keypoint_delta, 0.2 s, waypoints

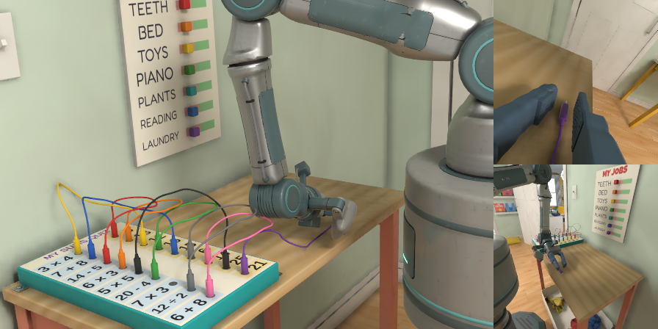R 170 496 1299, 56 39 73, 81 -9 -57, 28. Base. Camera 535, -2 29 96, 100 5 0

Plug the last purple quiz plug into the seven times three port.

R504507502500500498488502510 B500500500
